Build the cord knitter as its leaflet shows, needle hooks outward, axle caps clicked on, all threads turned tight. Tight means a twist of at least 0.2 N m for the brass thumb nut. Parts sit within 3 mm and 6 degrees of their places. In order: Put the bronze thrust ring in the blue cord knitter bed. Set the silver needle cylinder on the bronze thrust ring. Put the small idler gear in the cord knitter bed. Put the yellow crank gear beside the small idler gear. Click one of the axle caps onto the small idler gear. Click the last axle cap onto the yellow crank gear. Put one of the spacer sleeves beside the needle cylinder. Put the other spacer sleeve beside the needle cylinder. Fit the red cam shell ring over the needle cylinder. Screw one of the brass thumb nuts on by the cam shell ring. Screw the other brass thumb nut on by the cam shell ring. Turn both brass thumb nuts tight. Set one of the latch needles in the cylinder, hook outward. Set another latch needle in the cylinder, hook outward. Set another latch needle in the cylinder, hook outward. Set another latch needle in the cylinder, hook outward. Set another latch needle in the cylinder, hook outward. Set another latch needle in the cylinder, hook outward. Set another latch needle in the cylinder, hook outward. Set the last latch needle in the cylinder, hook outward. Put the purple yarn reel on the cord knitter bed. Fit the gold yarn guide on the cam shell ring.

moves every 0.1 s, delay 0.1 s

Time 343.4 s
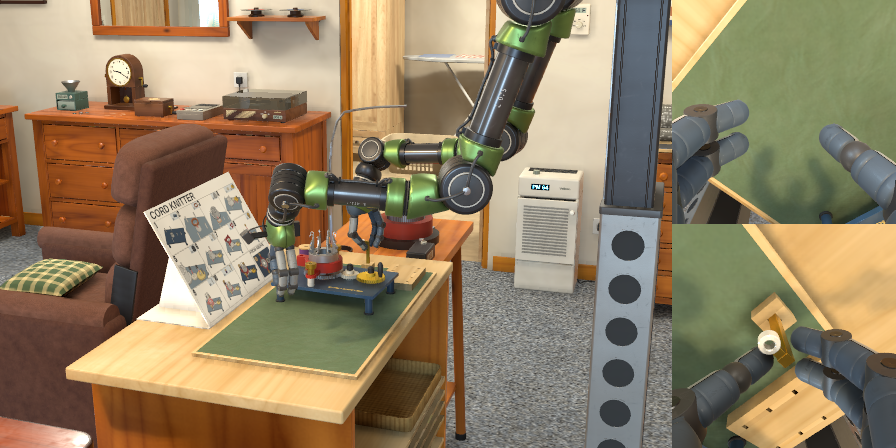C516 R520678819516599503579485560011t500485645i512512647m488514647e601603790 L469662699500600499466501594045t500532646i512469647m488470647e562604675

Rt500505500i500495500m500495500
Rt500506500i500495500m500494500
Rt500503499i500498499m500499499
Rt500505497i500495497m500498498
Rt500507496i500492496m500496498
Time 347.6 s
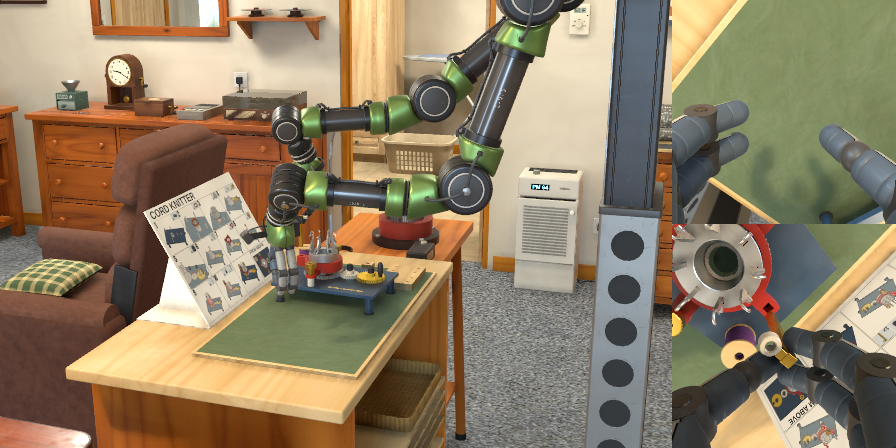C516 R476649780483598496414483452000t500491645i512508647m488502644e556576776 L469662699500600499466501594045t500532646i512469647m488470647e562604675

R501504500
R501508500
R502512500
R502513500
R503512500
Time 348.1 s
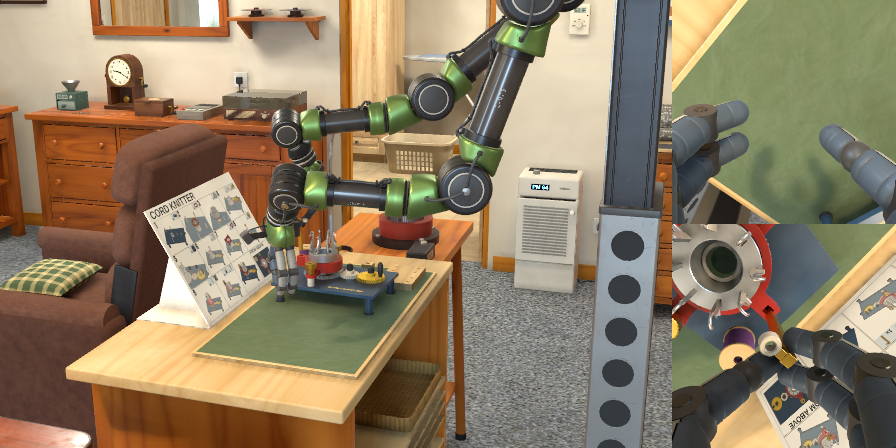C516 R476652780483599496414483452000t500491645i512508647m488502644e555575775 L469662699500600499466501594045t500532646i512469647m488470647e562604675

R502509500
R502507500i500489495
R502506501
hold
R502502501
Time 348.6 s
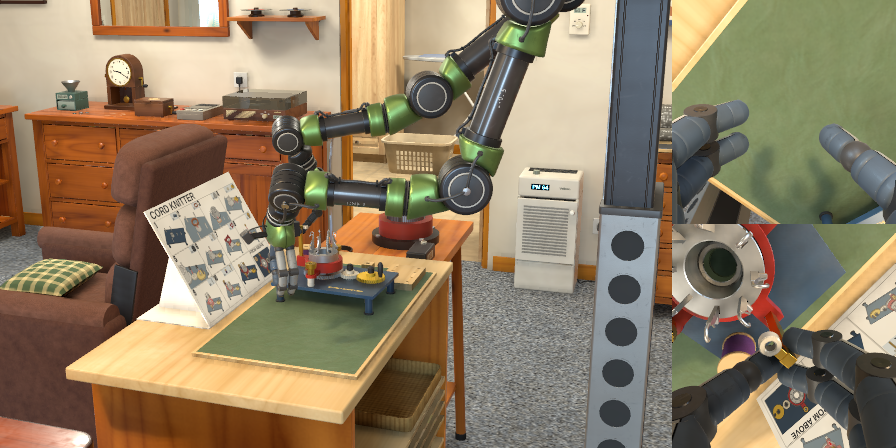C516 R476655780483598496414483452000t500491645i512508647m488502644e554574775 L469662699500600499466501594045t500532646i512469647m488470647e562604675

hold
hold
hold
hold
hold
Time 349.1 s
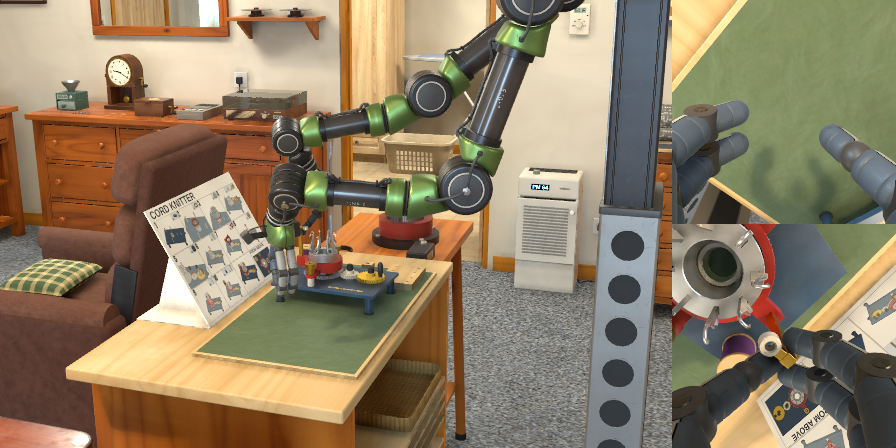C516 R476656780483598496414483452000t500491645i512508647m488502644e554574775 L469662699500600499466501594045t500532646i512469647m488470647e562604675

R503498501
hold
hold
hold
hold
R502504501500493500500
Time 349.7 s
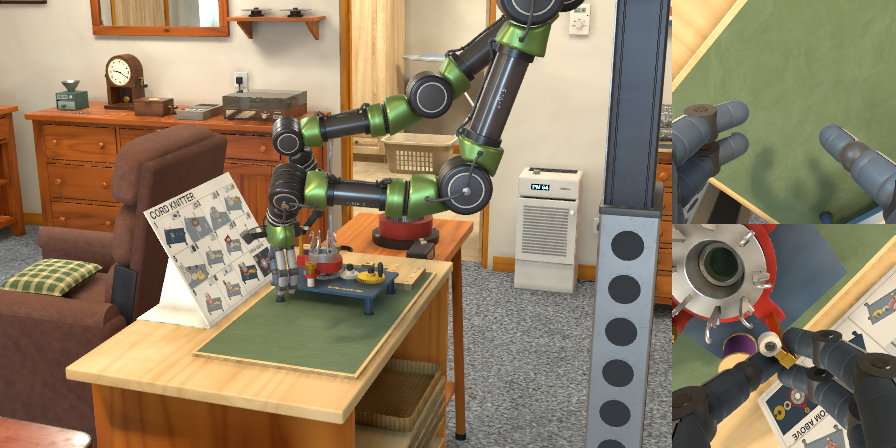C516 R476655780483598496414483452000t500491645i512508647m488502644e555574776 L469662699500600499466501594045t500532646i512469647m488470647e562604675

R502509501500486500500
R502510501500486500500
R502508501t500504499i500492496
Rt500501500i500497499
Rt500499500i500501500m500501500
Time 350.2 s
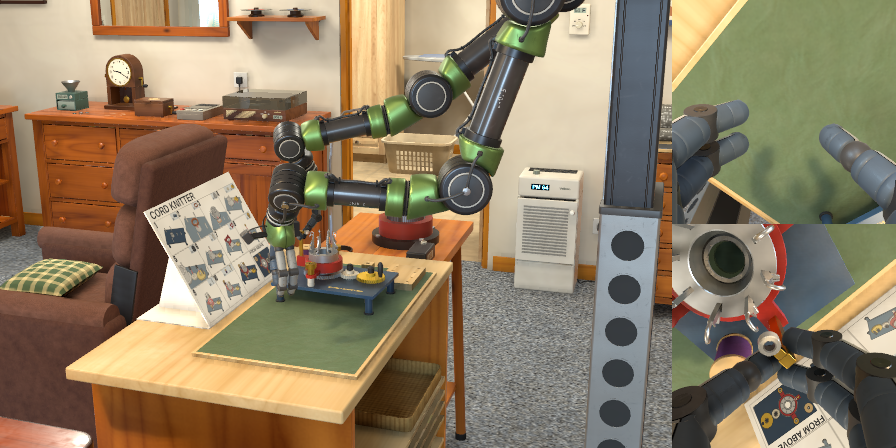C516 R476659780484598494421483442000t500490645i512508646m488502644e554574775 L469662699500600499466501594045t500532646i512469647m488470647e562604675

Rt500498499i500502500m500503500
Rt500497499i500503499m500504500
Rt500496500i500504500m500505501
Rt500493501i500507500m500510502
Rt500495501m500510502
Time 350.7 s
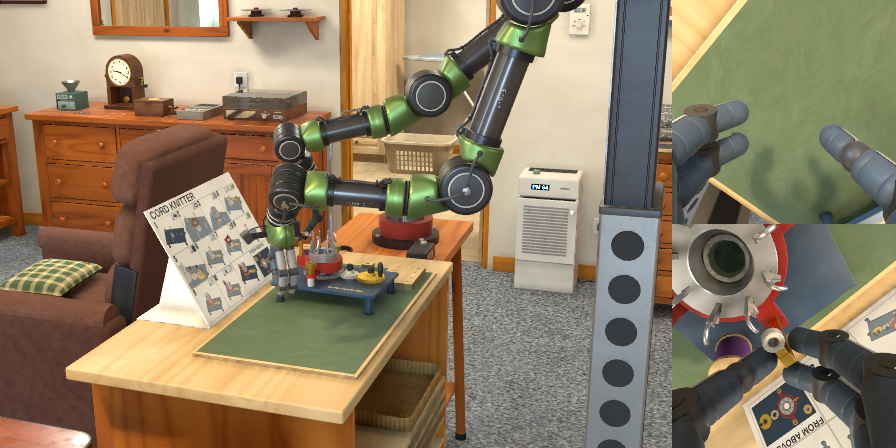C516 R476659780484598494421483441006t500486645i512512646m488507644e554573775 L469662699500600500466501594045t500532646i512469647m488470647e562604675

hold
Rm500504501
Rm500502500
Rm500502500
hold
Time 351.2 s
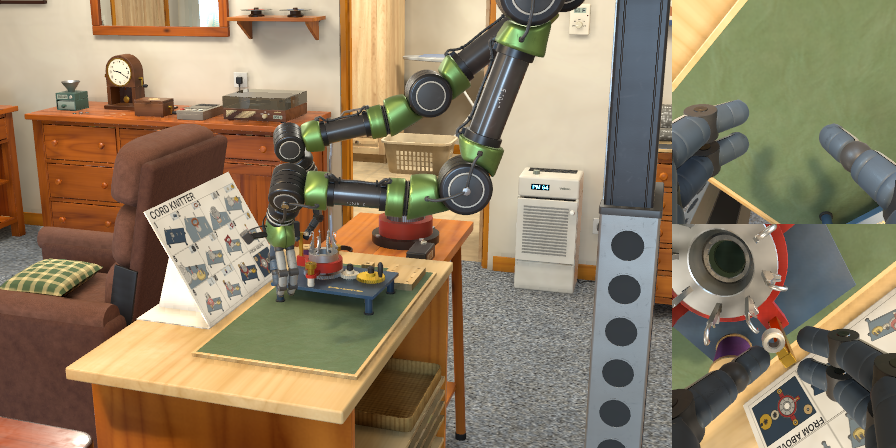C516 R476659780484599494421483441017t500482646i512517647m488516646e554573775 L469662699500600499466501594045t500532646i512469647m488470647e562604675

hold
hold
R502486500
R503473500500498501500t500496500i500504500m500504500
R509463499501488503500t500487500i500512500m500512500
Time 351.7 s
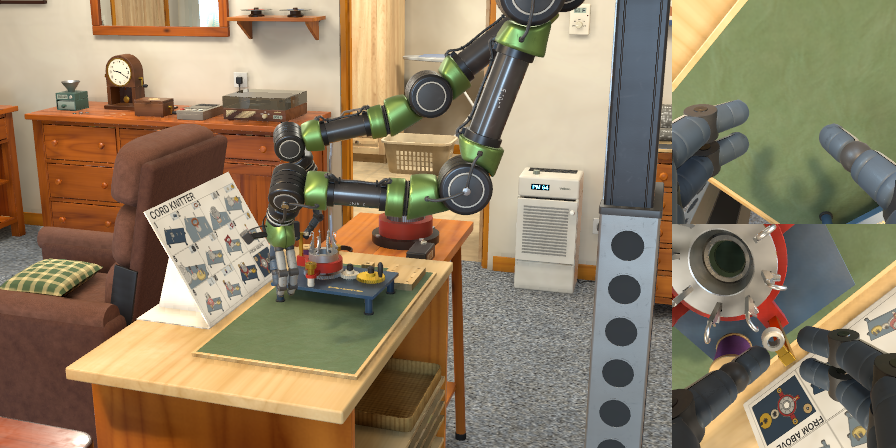C516 R476658780484599494421483441018t500482646i512517647m488517646e554574775 L469662699500600499466501594045t500532646i512469647m488470647e562604675

R516461497501476505500t500480500i500520500m500520500
R526460494503461503500t500483500
R533457492505448498500
R538455491507438491500
R540454490509433485500
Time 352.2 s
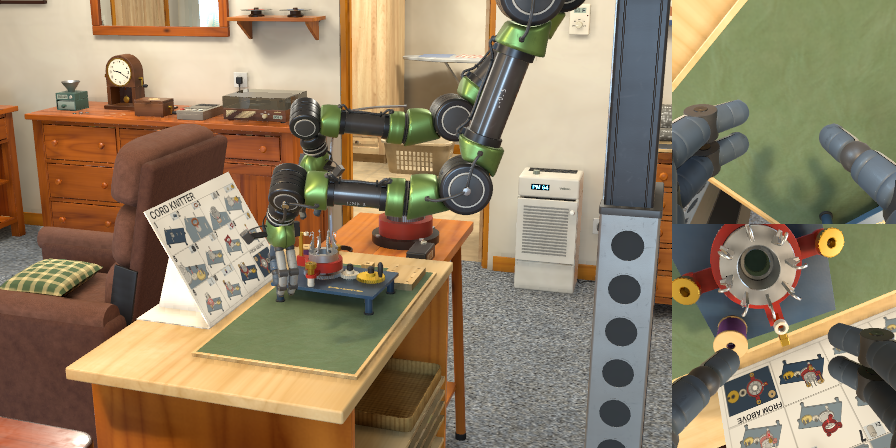C516 R485641777487599490459485410059t500461646i512537647m488537646e571589773 L470662699500600500466501594045t500532646i512469647m488470647e562604675

R540454490511432484500
R539455490511433487500
R535461492510442492500
R529469494508454496500
R520480497505470498500
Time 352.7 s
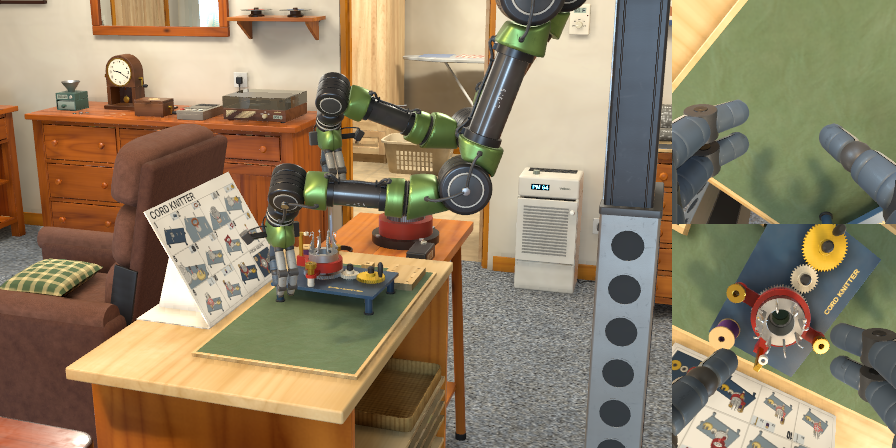C516 R499625773507600501538498407059t500461646i512537647m488537646e583597770 L469662698500600500466501594045t500532646i512469647m488470647e562604675

R511489499
R505496500501493499500
hold
hold
R501499500
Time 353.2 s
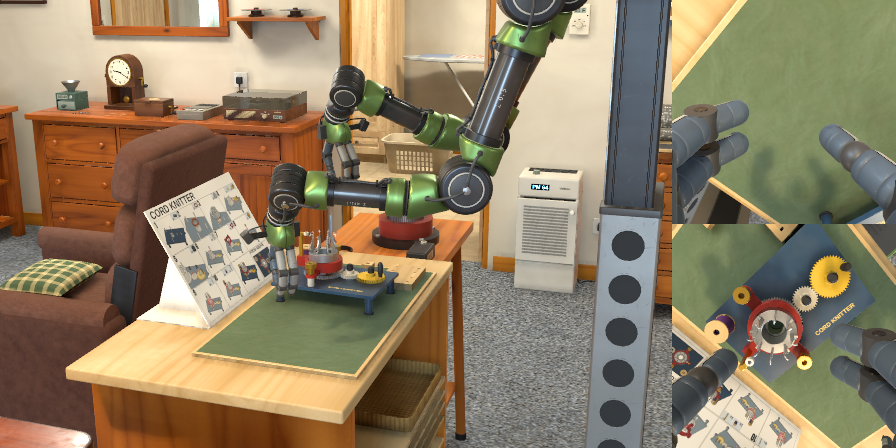C516 R501622773508600505551500414059t500461646i512537647m488537646e585598770 L469662699500600499466501594045t500532646i512469647m488470647e562604675

hold
hold
hold
hold
hold
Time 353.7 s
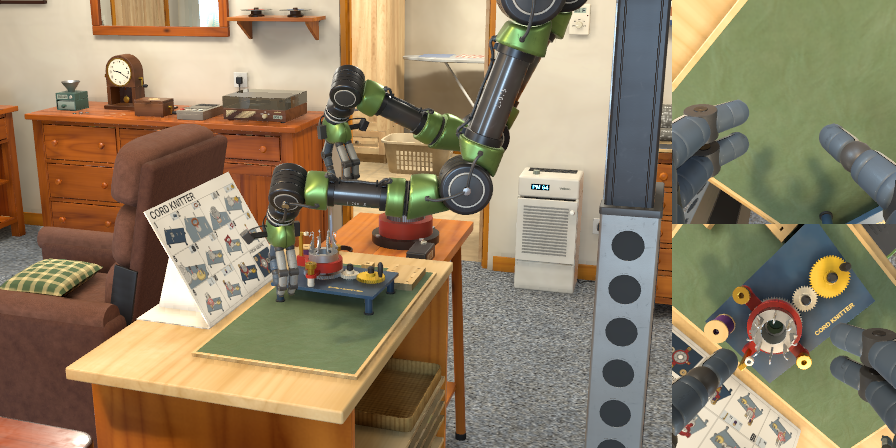C516 R501622773508600505551500414059t500461646i512537647m488537646e585598770 L469662699500600499466501594045t500532646i512469647m488470647e562604675

hold
hold
hold
hold
hold
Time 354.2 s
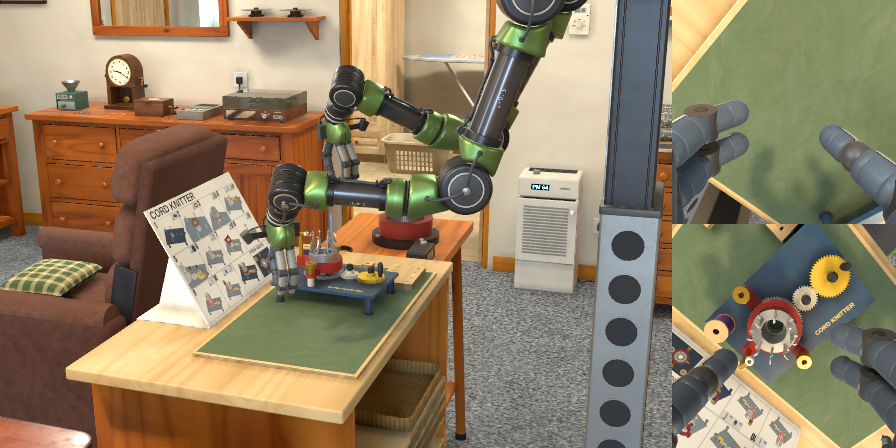C516 R501622773508600505551500414059t500461646i512537647m488537646e585598770 L469662699500600500466501594045t500532646i512469647m488470647e562604675

hold
hold
hold
hold
hold
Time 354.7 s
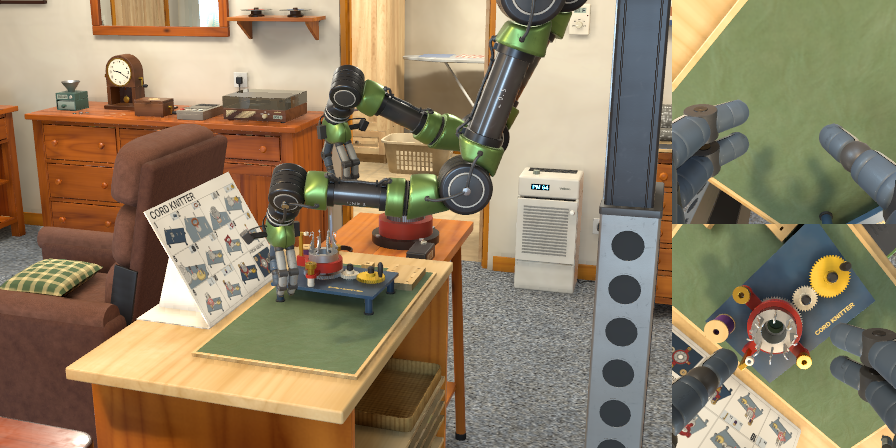C516 R501622773508600505551500414059t500461646i512537647m488537646e585598770 L469662699500600500466501594045t500532646i512469647m488470647e562604675

done
